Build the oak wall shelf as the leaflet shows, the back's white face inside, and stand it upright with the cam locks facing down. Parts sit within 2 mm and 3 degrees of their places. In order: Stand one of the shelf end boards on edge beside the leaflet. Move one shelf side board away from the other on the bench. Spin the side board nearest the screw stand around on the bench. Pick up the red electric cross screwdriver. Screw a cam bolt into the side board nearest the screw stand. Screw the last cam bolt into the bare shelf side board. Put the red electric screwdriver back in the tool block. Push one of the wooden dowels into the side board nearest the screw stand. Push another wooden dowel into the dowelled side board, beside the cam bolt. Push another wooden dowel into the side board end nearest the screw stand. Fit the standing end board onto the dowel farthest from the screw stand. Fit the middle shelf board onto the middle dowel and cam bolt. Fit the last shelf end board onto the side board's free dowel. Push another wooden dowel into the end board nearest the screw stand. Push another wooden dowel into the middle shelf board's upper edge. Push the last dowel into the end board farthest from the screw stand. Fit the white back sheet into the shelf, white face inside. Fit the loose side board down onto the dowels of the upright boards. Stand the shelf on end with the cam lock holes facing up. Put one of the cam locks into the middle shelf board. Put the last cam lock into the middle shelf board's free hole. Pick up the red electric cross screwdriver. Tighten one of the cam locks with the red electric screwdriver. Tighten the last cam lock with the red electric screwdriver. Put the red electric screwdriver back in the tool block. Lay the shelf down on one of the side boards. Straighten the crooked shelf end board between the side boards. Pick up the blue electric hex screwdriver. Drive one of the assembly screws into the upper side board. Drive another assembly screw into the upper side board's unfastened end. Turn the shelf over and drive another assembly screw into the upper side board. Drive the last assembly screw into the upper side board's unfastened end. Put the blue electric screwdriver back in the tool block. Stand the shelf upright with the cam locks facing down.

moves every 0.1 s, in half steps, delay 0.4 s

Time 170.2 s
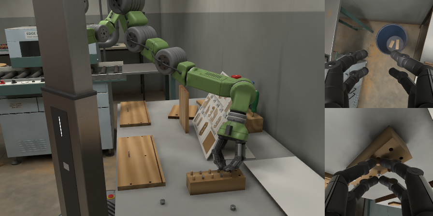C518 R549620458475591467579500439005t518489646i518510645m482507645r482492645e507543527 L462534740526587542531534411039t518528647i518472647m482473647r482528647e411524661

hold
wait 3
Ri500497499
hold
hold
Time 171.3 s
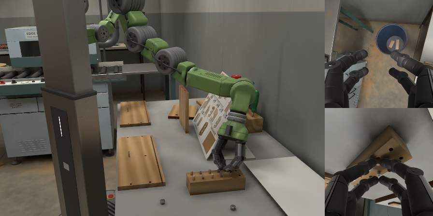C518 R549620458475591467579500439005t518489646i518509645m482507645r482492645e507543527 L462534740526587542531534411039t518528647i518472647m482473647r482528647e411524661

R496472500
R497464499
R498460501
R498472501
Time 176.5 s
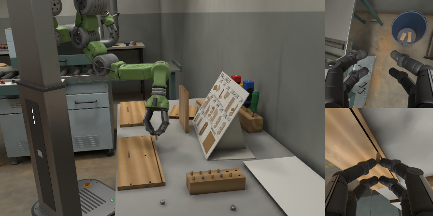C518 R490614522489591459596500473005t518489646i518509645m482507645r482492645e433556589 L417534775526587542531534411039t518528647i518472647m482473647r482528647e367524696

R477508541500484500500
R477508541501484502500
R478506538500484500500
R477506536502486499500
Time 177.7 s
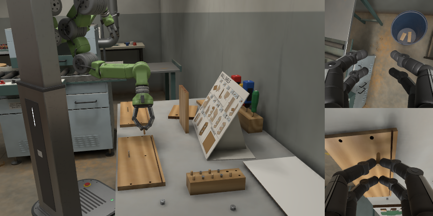C518 R477619547504591458600500508005t518489646i518509645m482507645r482492645e404555605 L417534775526587542531534411039t518528647i518472647m482473647r482528647e367524696

hold
R499500498500500500500
hold
hold
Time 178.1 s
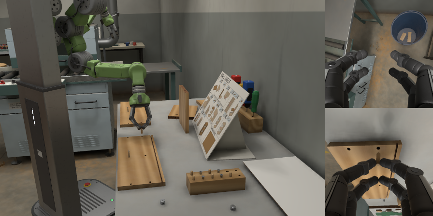C518 R474619551506591458599500513005t518489646i518509645m482507645r482492645e400554606 L417534775526587542531534411039t518528647i518472647m482473647r482528647e367524696

R497504499
R497510499501500502500
R500512500
R500512500499500503500
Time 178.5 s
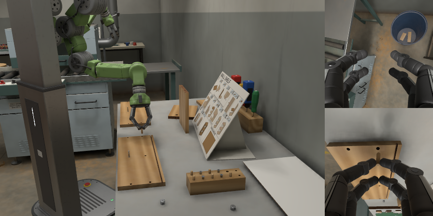C518 R475620551506591458599500513005t518489646i518509645m482507645r482492645e400554606 L417534775526587542531534411039t518528647i518472647m482473647r482528647e367524696

R497512499
R497512499
R499510498
R499508498
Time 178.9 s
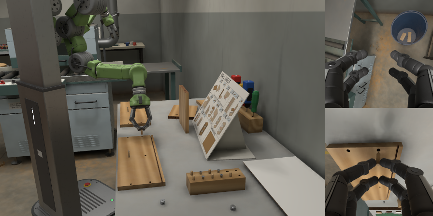C518 R475621551505591459599501513005t518489646i518509645m482507645r482492645e401554605 L417534775526587542531534411039t518528647i518472647m482473647r482528647e367524696

hold
Rt500501500i500496498
hold
hold
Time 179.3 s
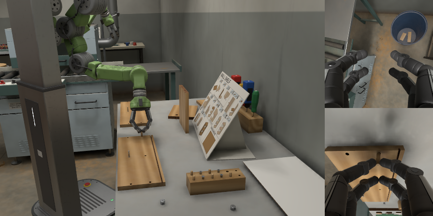C518 R475624551504591458599502513005t518489646i518509645m482507645r482492645e401555605 L417534775526587542531534411039t518528647i518472647m482473647r482528647e367524696

Rt500501500i500498500
Rt500500499i500500501
Rt500499500i500501500m500501500r500499500
Rt500498500i500501500m500502500r500498500
Rt500498500i500502499m500503500r500497500
Rt500499500
hold
Ri500501500m500503500r500499500
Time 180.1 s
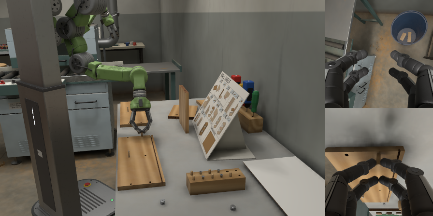C518 R474624551504591458599502513007t518488646i518511646m482507645r482492645e401555605 L417534775526587542531534411039t518528647i518472647m482473647r482528647e367524696

R500490500t500499501i500502501m500504501r500497501
R500476500i500502501m500504501
R492472497t500498500i500502501m500503501r500497501
R478480493t500499500m500502501r500498501
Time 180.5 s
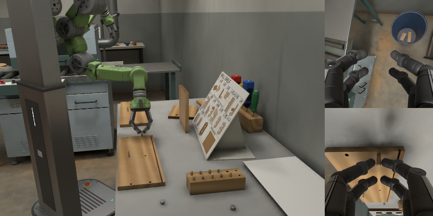C518 R474624551504591458599502513010t518487646i518512645m482510645r482489645e401555605 L417534775526587542531534411039t518528647i518472647m482473647r482528647e367524696

R474492495r500498501
R486500497
R495506498m500501500
R499506498
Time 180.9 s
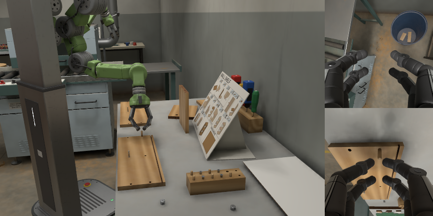C518 R473620551504591458599502513013t518485646i518514646m482514646r482486646e400554606 L417534775526587542531534411039t518528647i518472647m482473647r482528647e367524696

R499508498
R499510498
R497512499i500502501
R497516499
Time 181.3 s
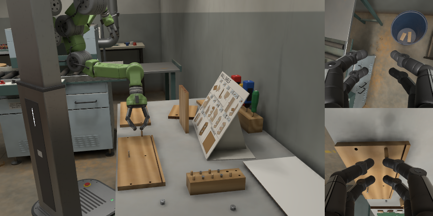C518 R471620551504591458599502513014t518485646i518515646m482515647r482485646e398553607 L417534775526587542531534411039t518528647i518472647m482473647r482528647e367524696

R497518499i500503502
R496520500i500504503
R495522498i500505503
R493524498i500506504
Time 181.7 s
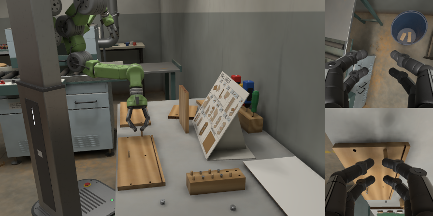C518 R471621551505591458599501513013t518485646i518513645m482516647r482485646e398553607 L417534775526587542531534411039t518528647i518472647m482473647r482528647e367524696

R493524498i500507504
Ri500509505
hold
Ri500511506
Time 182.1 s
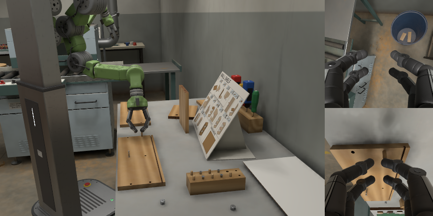C518 R472623551505591458599500513011t518485646i518512644m482516647r482485646e399554607 L417534775526587542531534411039t518528647i518472647m482473647r482528647e367524696

Ri500512506
Ri500513507
Ri500514507
R495508498i500515507
R499486496
R515468490501504502500i500515506
R538462481502508499500i500506502
R546466480502510499500i500494497
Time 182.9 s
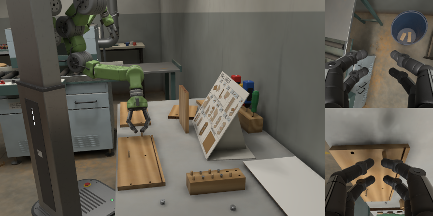C518 R472623551506591458599500513011t518485646i518512644m482516647r482485646e399554607 L417534775526587542531533411039t518528647i518472647m482473647r482528647e367524696

R544474481502510499500i500490496
R544476481502510499500i500492496
R546476480502512499500
R549480482502512499500i500498499
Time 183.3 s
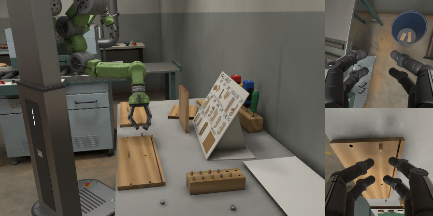C518 R475617549504591459599501511025t518485646i518526651m482516647r482485646e402554606 L417534775526587542531534411039t518528647i518472647m482473647r482528647e367524696

R552482480500512500500
R556486479500514500500
R562490477499516498500
R552494480499512498500
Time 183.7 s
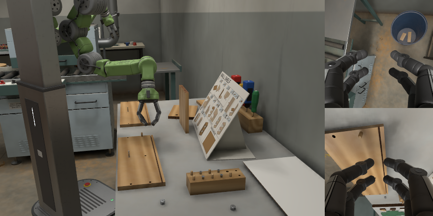C518 R485612545501592460600500503016t518485646i518516647m482516647r482485646e414554601 L417534775526587542531534411039t518528647i518472647m482473647r482528647e367524696

R524498491
hold
hold
hold
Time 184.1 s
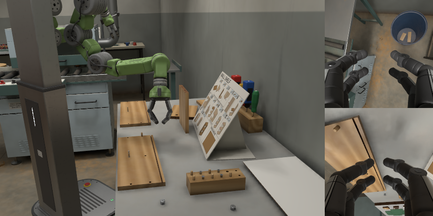C518 R497609541497592460600500492015t518485646i518516647m482516647r482485646e428554595 L417534775526587542531534411039t518528647i518472647m482473647r482528647e367524696

hold
hold
B500494494
B501483485
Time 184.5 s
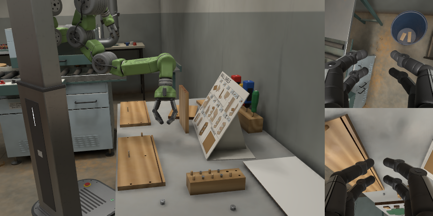C518 R501609540496592460599500490015t518485646i518516647m482516647r482485646e431554593 L417534775526587542531534411039t518528647i518472647m482473647r482528647e367524696

B501471474
B501461464
R509508490 B500452456
B500446451
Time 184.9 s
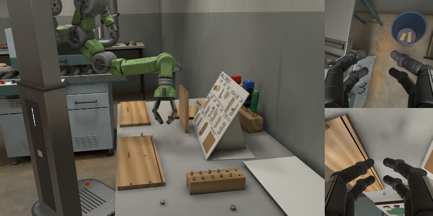C518 R500609539496592460599500489015t518485646i518516647m482516647r482485646e432554592 L418534775527587542530533411039t518528647i518472647m482473647r482528647e368524695

B500444448
B501444448
B501447451
B500452456
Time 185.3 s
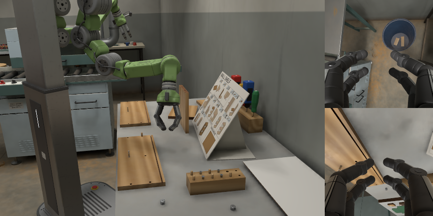C518 R504609516492591460598500479015t518485646i518516647m482516647r482485646e441554576 L446534759531587539521533408039t518528647i518472647m482473647r482528647e388524685

B500460463
B500471472
B501482483
B500493493
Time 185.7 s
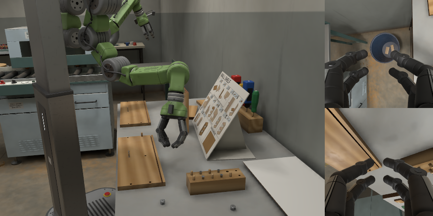C518 R505609480486592463594500465015t518485646i518516647m482516647r482485646e451554549 L484534728536587534507534406039t518528647i518472647m482473647r482528647e416524665

hold
hold
hold
hold
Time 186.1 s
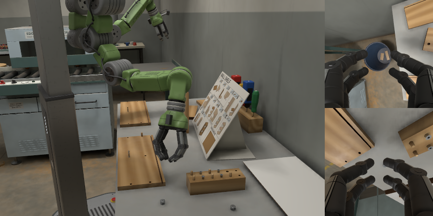C518 R503610459483592464590500457015t518485646i518516647m482516647r482485646e455554534 L504533708539587531499534406039t518528647i518472647m482473647r482528647e430524652

hold
hold
hold
hold
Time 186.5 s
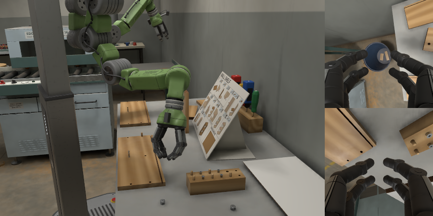C518 R502608460483592463590499457015t518485646i518516647m482516647r482485646e455554533 L503534710539587530499533406039t518528647i518472647m482473647r482528647e430524652

R500498500
R517502487500506500500
R534508472500512500500
R548510463500516500500
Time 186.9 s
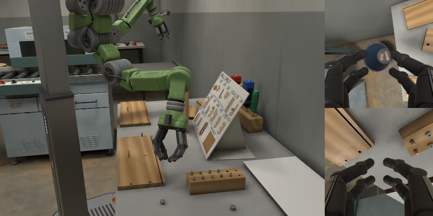C518 R502609459483592464590500456015t518485646i518516647m482516647r482485646e455554533 L504534708539587531498534406039t518528647i518472647m482473647r482528647e430524651

R550510462500516500500
R540506470498512501500
R528502479498510501500
R530500482497512499500
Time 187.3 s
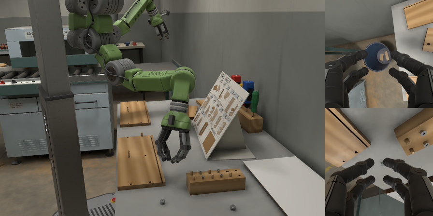C518 R506610457481592465588500453015t518485646i518516647m482516647r482485646e460553529 L503534709539587530498534406039t518528647i518472647m482473647r482528647e430524651

R533498481497512499500
R523500487498508501500
R507500495
hold
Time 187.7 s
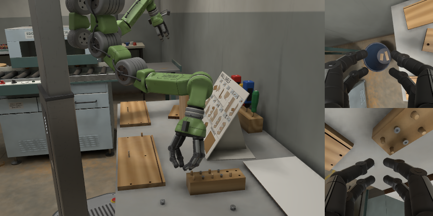C518 R515612450476591466583501444015t518485646i518516647m482516647r482485646e470550521 L504534709539587531498534406039t518528647i518472647m482473647r482528647e430524651

hold
hold
hold
R497510499499500498500
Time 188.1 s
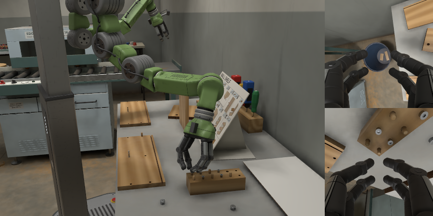C518 R520612447473590467579501439015t518485646i518516647m482516647r482485646e477548516 L504534709539587530498534406039t518528647i518472647m482473647r482528647e430524651

R499522498
R499528498
R497526499
R496522501
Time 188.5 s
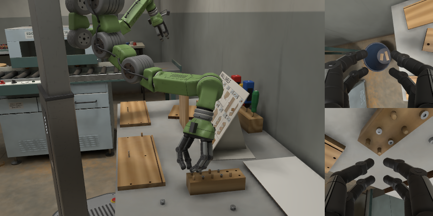C518 R520612447474591467579500439015t518485646i518516647m482516647r482485646e476548516 L504534709539587530498534406039t518528647i518472647m482473647r482528647e430524651

R498512501
R498504501
hold
hold
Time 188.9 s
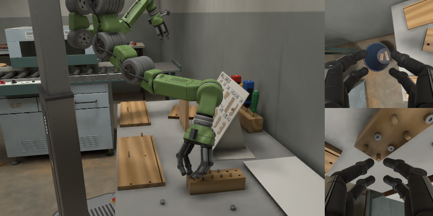C518 R520618447474591467579500439015t518485646i518516647m482516647r482485646e477549516 L504534709539587530498534406039t518528647i518472647m482473647r482528647e430524651

Rt500502499i500497499m500497499r500503499
R498498501t500503499i500495498m500495498r500505498
hold
Rm500497499
Rt500501500m500498500
Rt500502501i500499502m500499502r500501502
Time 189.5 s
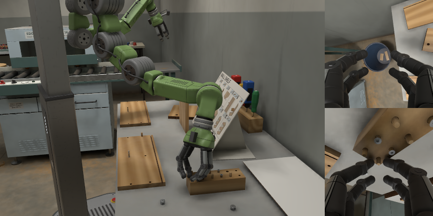C518 R520620447475591466579500439014t518485646i518515646m482515646r482485646e477549516 L504534709539587530498534406039t518528647i518472647m482473647r482528647e430524651

Rm500499502
Rt500503501i500498502m500498501r500502502
Rt500499500i500501500m500495500r500504500
Rt500499500m500495500r500505500
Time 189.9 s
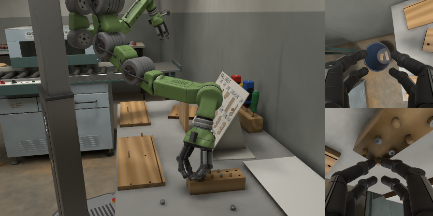C518 R520620447474591466579500439007t518488645i518511645m482511645r482489645e477549516 L504534709539587530498534406039t518528647i518472647m482473647r482528647e430524651

Rt500502499i500497499m500499499r500502499
Rt500506499i500493498m500497498r500504498
hold
hold
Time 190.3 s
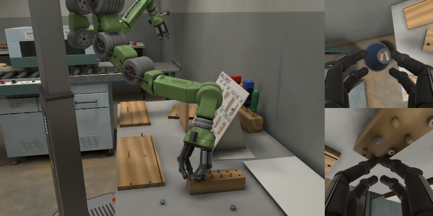C518 R520619447475591466579500439006t518489647i518511647m482509647r482491647e477549516 L504534709539587530498534406039t518528647i518472647m482473647r482528647e430524651

Rt500504498
R497492499
R497482499
R498472501
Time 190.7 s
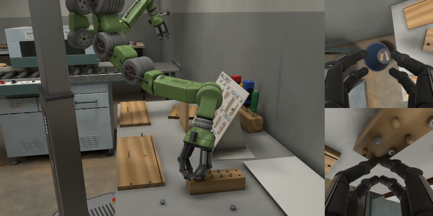C518 R520619447474591466579500439004t518490647i518510647m482507646r482493646e477549516 L504534709539587530498534406039t518528647i518472647m482473647r482528647e430524651

R496470501
R496462506500498500500
R490450514502496499500
R487448522502494499500
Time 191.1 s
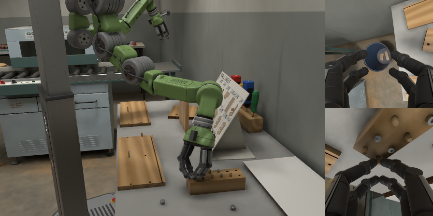C518 R520618447475591466579499439004t518490647i518510647m482507646r482493646e477549516 L504534709539587530498534406039t518528647i518472647m482473647r482528647e430524651

R483460528502490499500
R476476539504486499500
R468490551504484500500
R464506557503484501500
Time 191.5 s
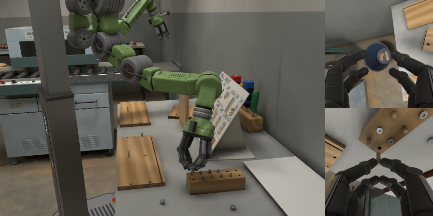C518 R519610448476591466580499440004t518490647i518510647m482507646r482493646e475548518 L504534709539587531498534406039t518528647i518472647m482473647r482528647e430524651

R463526555500484500500
R471530541500488500500
R486516518
R497504503500500500500
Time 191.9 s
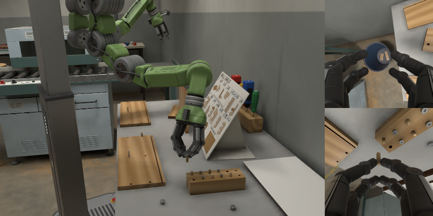C518 R515604456479592466586500448004t518490647i518510647m482507646r482493646e467549525 L504534709539587531498534406039t518528647i518472647m482473647r482528647e430524651

hold
R497500499
B499503500
B498513500
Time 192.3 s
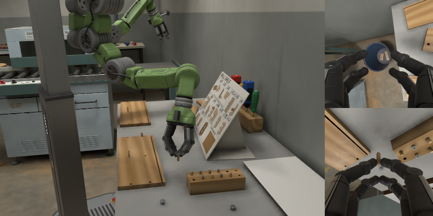C518 R509608465483592464590500456004t518490647i518510647m482507646r482493646e458552532 L504534709539587530498534406039t518528647i518472647m482473647r482528647e430524651

B496528500
B493542500
B491550500
B491555500
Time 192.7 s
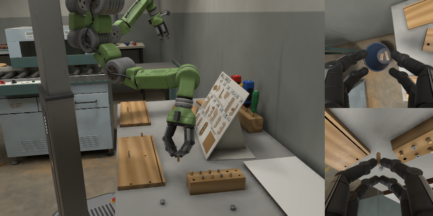C518 R509609464482592464590500456004t518490647i518510647m482507646r482493646e458552533 L504534709539587531498534406039t518528647i518472647m482473647r482528647e430524652

B491554501
B492548501
B494538500
B496526499
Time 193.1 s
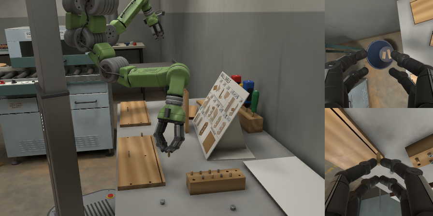C518 R499609477482592464590500455004t518490647i518510647m482507646r482493646e447552546 L494534722539587531498534406039t518528647i518472647m482473647r482528647e420524665

hold
hold
hold
hold
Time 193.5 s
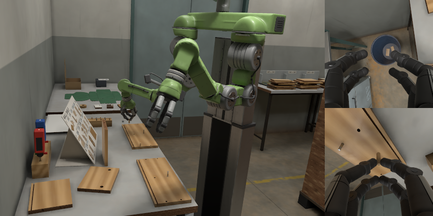C516 R455641698511592539405499530004t518490647i518510647m482507646r482493646e517585639 L499567457466587464487533593039t518528647i518472647m482473647r482528647e563557525

hold
hold
R517510484502496500500
R524528477502494500500
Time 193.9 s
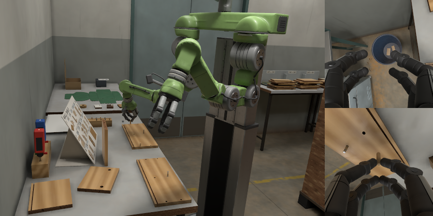C516 R457642696512592538405500530004t518490647i518510647m482507646r482493646e518585637 L500567456466587464487534593039t518528647i518472647m482473647r482528647e565557524

R522532479502494500500
R519528484502494500500
R523528481502494502500
R526528478502494502500
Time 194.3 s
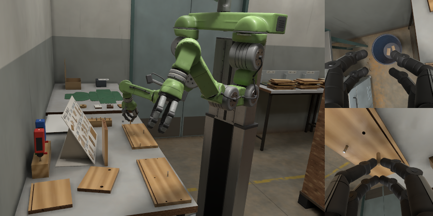C516 R459643695512592539404500529004t518490647i518510647m482507646r482493646e520586636 L501567455466587464487534593039t518528647i518472647m482473647r482528647e565557524

R521516483
R509504494500498500500
hold
hold
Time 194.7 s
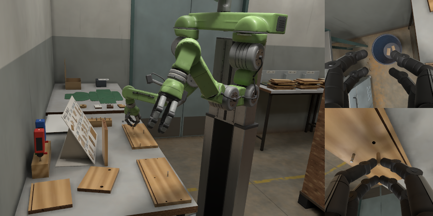C516 R463649691510591541403499525004t518490647i518510647m482507646r482494646e527588633 L501567456466587464487534593039t518528647i518472647m482473647r482528647e565557524

hold
hold
R500500502
R498500502
